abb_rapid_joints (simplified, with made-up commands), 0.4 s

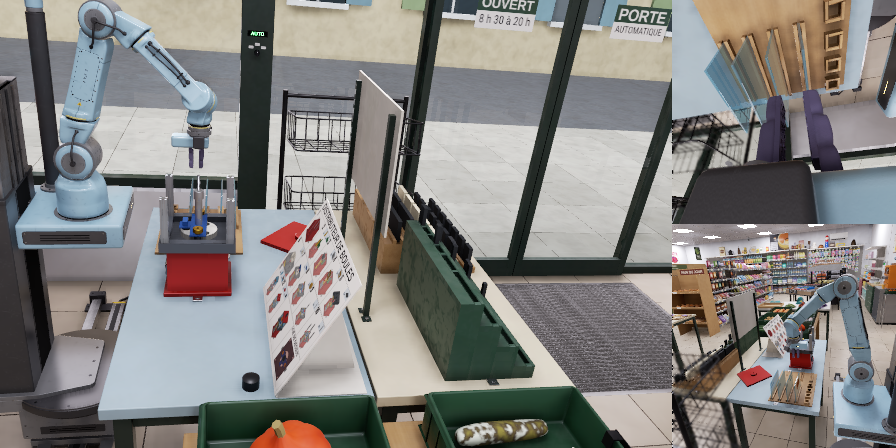R joints 4 8 -7 125 -14 56 65, 406 -68 1023, -2 0 -100, -100 2 2, 16. Torso joints 501. Base. Camera 423 -1762 1625, 22 88 -42, 98 -20 9
MoveAbsJ [4.0,8.0,-7.5,125.4,-13.9,55.6,64.6], v10, fine, tool0;
g_MoveTo 15.5;
Set_torso [501.3];
Set_base [0.0,0.0,0.0];

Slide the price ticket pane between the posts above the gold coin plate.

MoveAbsJ [-3.5,11.4,-3.7,133.0,-10.1,43.4,79.5], v300, fine, tool0;
Set_base [0.0,-0.1,0.0];
